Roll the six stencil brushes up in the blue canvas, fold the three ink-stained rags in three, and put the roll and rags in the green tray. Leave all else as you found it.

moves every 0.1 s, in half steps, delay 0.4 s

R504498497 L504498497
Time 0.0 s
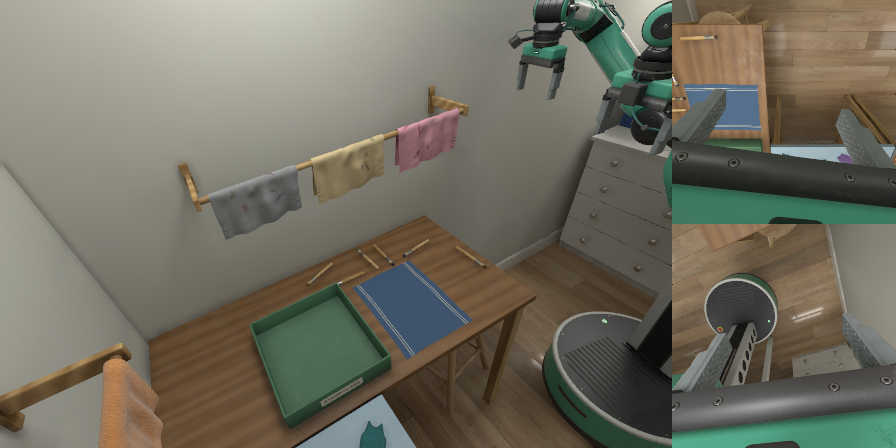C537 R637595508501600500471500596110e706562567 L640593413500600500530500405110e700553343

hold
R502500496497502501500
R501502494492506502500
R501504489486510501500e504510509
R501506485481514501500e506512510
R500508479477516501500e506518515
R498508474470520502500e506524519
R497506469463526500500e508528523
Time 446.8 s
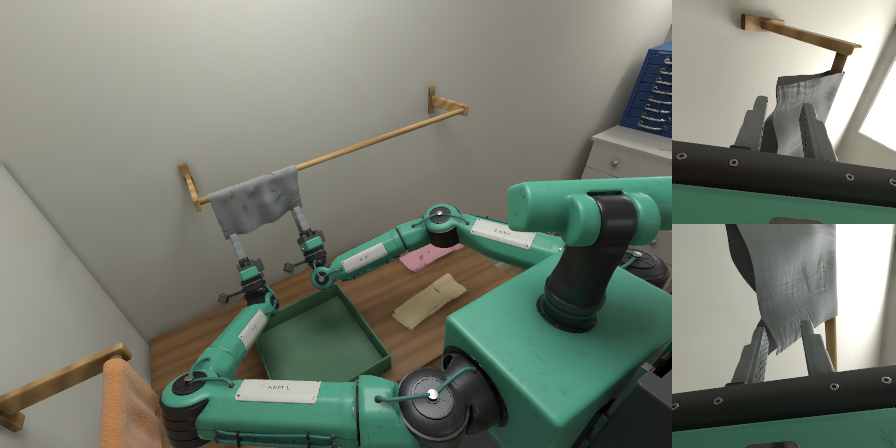C537 R450640456469426559535433434032e556652433 L405642434469426559535433434032e419645317

hold
hold
hold
R505496498
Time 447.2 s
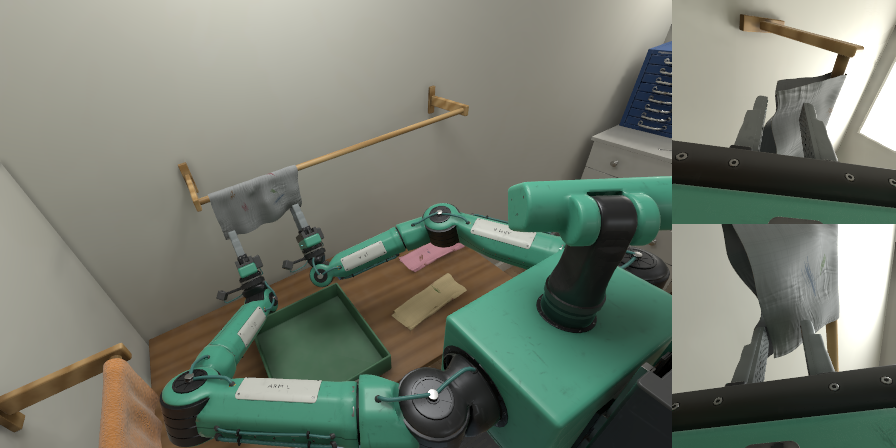C537 R449639456469426559535433434032e556651433 L405641435469426559535433434032e419645317

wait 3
R503498499500500500497 L504496500500500500497
hold
R505498498500500500493 L503496499500500500492
R505496498500500500492
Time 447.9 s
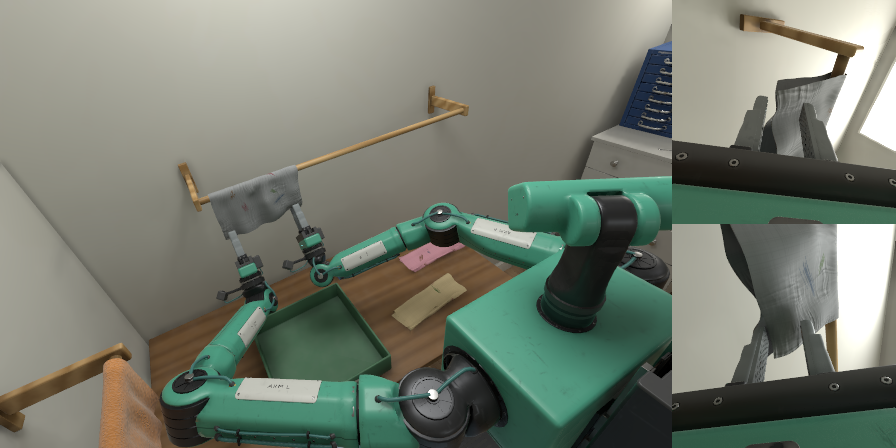C537 R450639456469426559535433434032e556651433 L405641435469426559535433434032e419645317

hold
hold
R503498499499500502493 L504498497500500500493
hold
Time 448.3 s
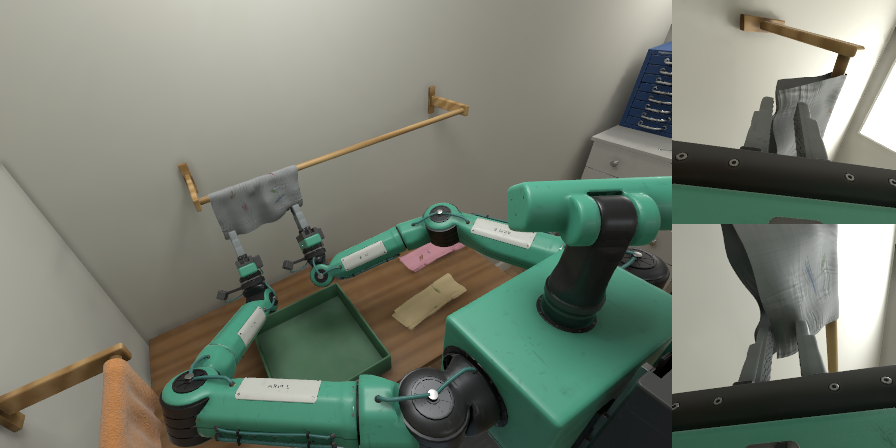C537 R450639456469426559534433434021e556651433 L405641435469426559535433434021e419645317

R504498497500500500497 L503498499500500500497
hold
hold
R504498500502500501496 L505496498499500502496
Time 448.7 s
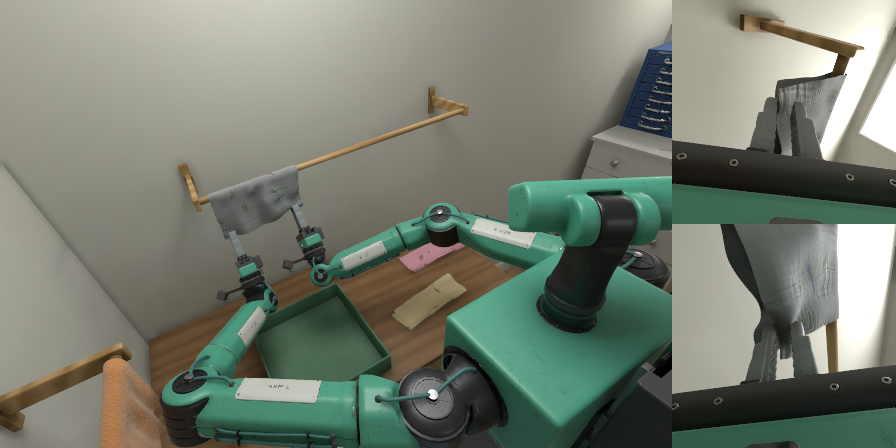C537 R450639456469426560535433435014e556651433 L405641435468426559535433435014e419645317

hold
R504496497
R504496497 L503498499
hold
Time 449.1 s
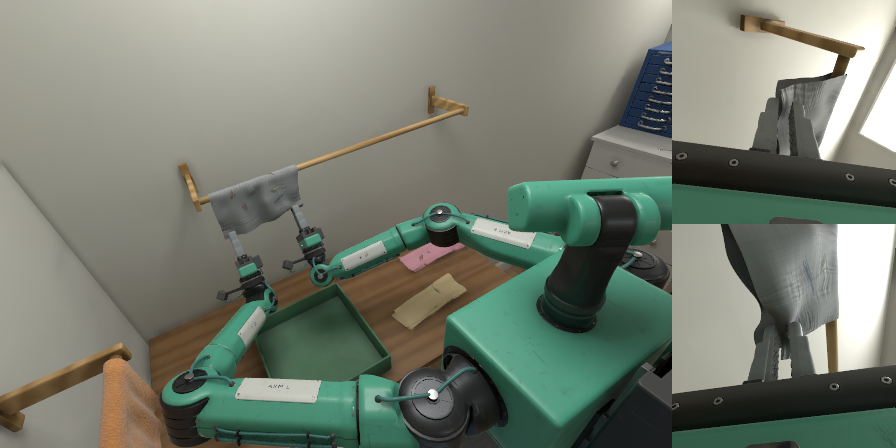C537 R450639456469426559535433434005e556651433 L405641435469426559535433435005e419645317

hold
R503498499500500500497 L503496499500500500497
hold
hold
